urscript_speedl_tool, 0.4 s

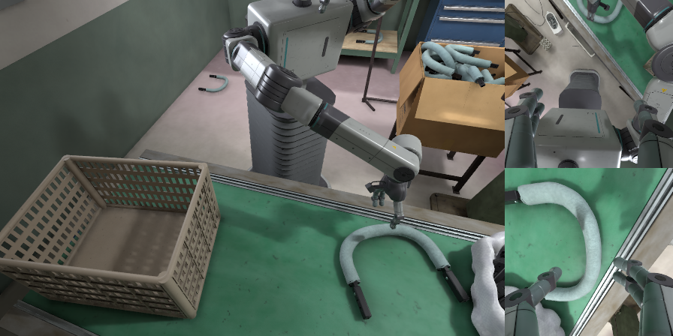R 373 767 496, 1 99 -15, -13 15 98, 75, tips 0 -49 146, 12 43 147, -12 43 147. L 231 252 817, 0 100 0, -90 0 -44, 126, tips 0 75 145, 12 -74 147, -12 -74 147. Camera 891, -5 73 68, 100 6 0

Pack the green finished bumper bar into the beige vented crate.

speedl(in_tool([0.001, 0.000, 0.015, 0.00, 0.00, 0.00]), a=5) # right
rq_move(107) # right
set_thumb([0.000, 0.000, -0.001]) # right
set_index([0.000, -0.001, 0.000]) # right
set_middle([0.000, -0.001, 0.000]) # right
speedl(in_tool([0.000, 0.000, 0.000, 0.00, 0.00, 0.00]), a=5) # left
rq_move(0) # left
set_thumb([0.000, 0.000, 0.000]) # left
set_index([0.000, 0.000, 0.000]) # left
set_middle([0.000, 0.000, 0.000]) # left
